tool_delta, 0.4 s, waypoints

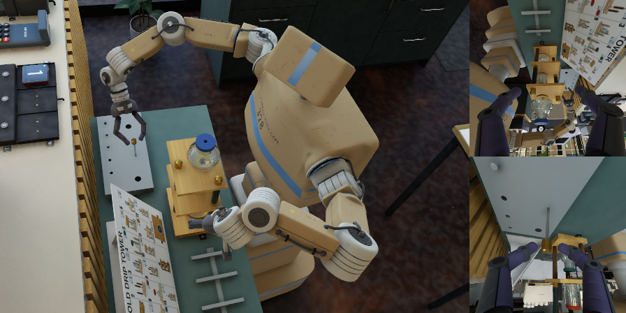R -190 1335 924, 31 76 -56, 87 0 49, 33, tips 0 -25 146, 0 24 146. L 79 1039 492, -13 86 49, -97 0 -25, 90, tips 0 54 146, 0 -53 147. Base. Camera 1436, 11 83 55, 99 -13 0

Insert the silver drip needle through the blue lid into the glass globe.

R498500500500500500501t500500500i500501500 L500500500500500500501t500500500i500499500 B500500500
